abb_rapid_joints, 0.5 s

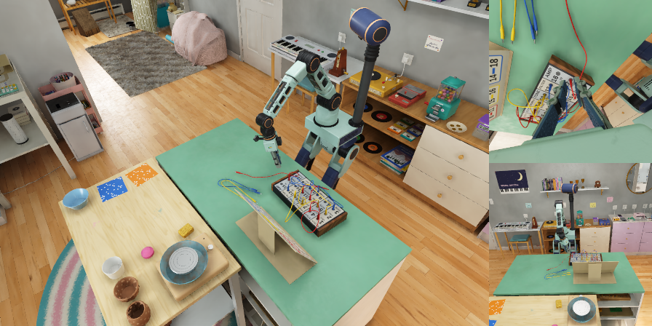R joints -2 29 2 101 12 60 43, 476 82 168, -17 18 -97, -72 -70 0, 19. Torso joints 345. Base. Camera 1296 1012 1342, -40 -61 -68, -81 59 -6
MoveAbsJ [-1.9,29.3,2.2,100.7,11.6,60.0,42.9], vmax, fine, tool0;
g_MoveTo 18.9;
Set_torso [345.5];
Set_base [0.0,0.0,0.0];

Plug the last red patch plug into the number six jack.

MoveAbsJ [-3.0,27.7,-6.4,98.8,0.8,51.5,49.1], vmax, fine, tool0;
Set_base [0.1,0.0,0.0];
